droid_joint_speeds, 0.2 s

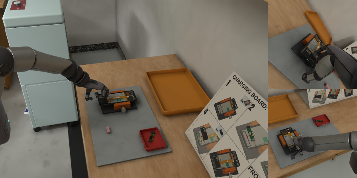R joints 159 -3 36 107 -63 -36 78, 487 44 870, 3 -4 -100, 100 0 3, 27, tips 13 12 91, 13 67 94, 5 37 62, -8 34 55. Torso joints 568. Base. Camera 383 -870 1574, 22 78 -58, 96 -27 1

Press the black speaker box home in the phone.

[0.00, 0.00, 0.00, -0.01, 0.01, -0.01, -0.02, 0.67, 0.000, 0.000, 0.000, 0.000, -0.004, -0.008, 0.000, 0.000, 0.000, 0.000, 0.000, 0.000, 0.000, 0.000, 0.000, 0.00]
